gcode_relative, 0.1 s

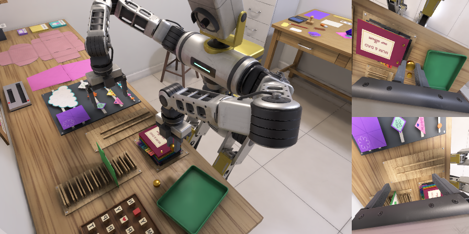R 377 -203 159, 0 0 -100, -100 7 0, 110. L 308 81 98, 0 0 -100, -10 100 0, 23. Base. Camera 625 476 697, -47 -56 -68, -77 64 0

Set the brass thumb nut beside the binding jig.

T2 G91 G1 X9.0 Y7.5 Z-4.8 A0.0 B-0.2 C-11.5 S16.9
